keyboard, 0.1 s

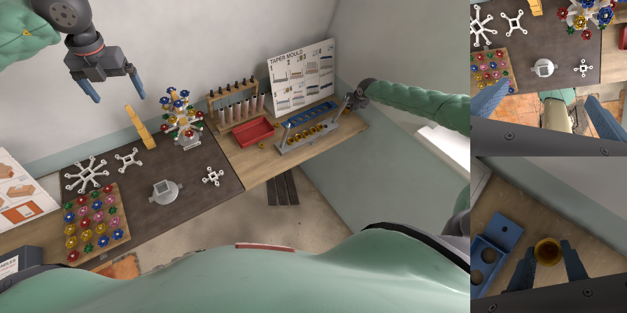R 615 805 799, 9 94 33, 96 0 -29, 35. L -312 376 421, 0 100 0, 99 0 12, 110. Base. Camera 840, 0 85 52, 100 0 0

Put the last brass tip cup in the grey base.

R> r1 x35
